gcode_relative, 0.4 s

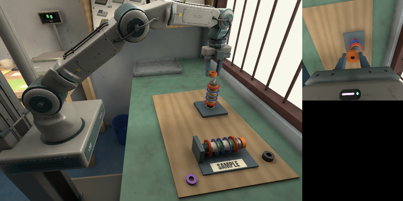R 716 167 217, 0 0 -100, 100 4 0, 38. Base. Camera 414 -494 521, 1 84 -54, 100 -6 -7

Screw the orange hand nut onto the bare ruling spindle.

G91 G1 X10.8 Y-2.4 Z1.2 A0.1 B0.3 C1.5 S0.0
